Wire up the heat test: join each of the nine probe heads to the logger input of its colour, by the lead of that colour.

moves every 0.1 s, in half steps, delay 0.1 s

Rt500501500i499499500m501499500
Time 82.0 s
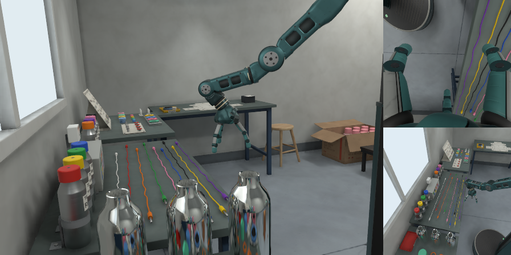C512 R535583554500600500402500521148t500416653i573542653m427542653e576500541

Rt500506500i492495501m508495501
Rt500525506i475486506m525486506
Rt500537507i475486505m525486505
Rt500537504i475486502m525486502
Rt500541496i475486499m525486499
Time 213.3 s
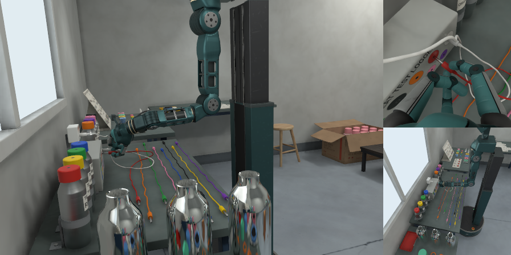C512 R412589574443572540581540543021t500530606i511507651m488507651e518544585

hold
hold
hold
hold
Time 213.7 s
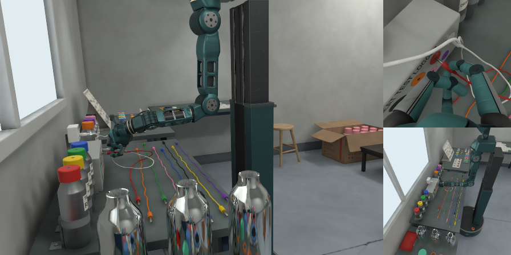C512 R411589574443572540581540543021t500530606i511507651m488507651e518544585

R500500500
hold
hold
R496498499
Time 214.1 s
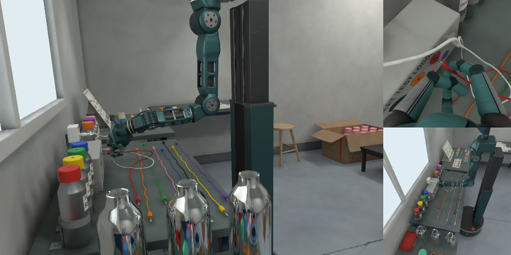C512 R411589574443572540581540543021t500529607i511507651m488507651e518544585

R493498497
R489498496
R487498495
R487498495
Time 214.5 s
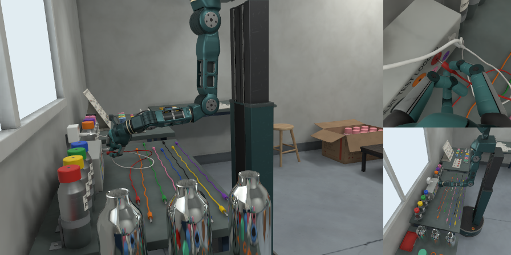C512 R410589573443572540581540543021t500530606i512507651m488507651e516544584

R487500495
R489498496
hold
hold
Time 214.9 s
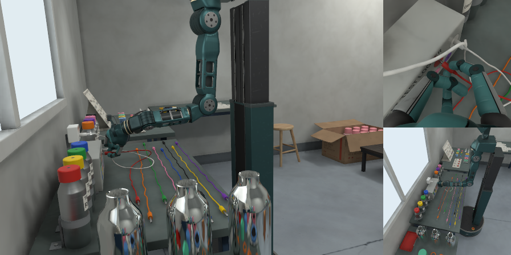C512 R408589573443572540581540543021t500530606i512507651m488507651e515544584

hold
hold
Rt500500499i500500498m499500499
Ri510506499m493504500
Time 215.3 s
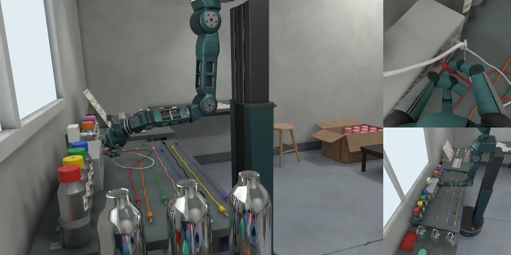C512 R408589573443572540581540543021t500530606i512507651m488507651e515544584

Ri510506498m491505499
Ri511506499
Rt500500501i501501502m499500501
Ri496498503m503498502
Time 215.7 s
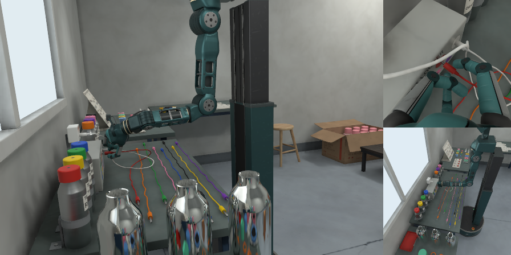C512 R408588572443572540581540543035t500529605i522513649m480512650e514544584

Ri494496503m505497502
Ri495497501
hold
hold
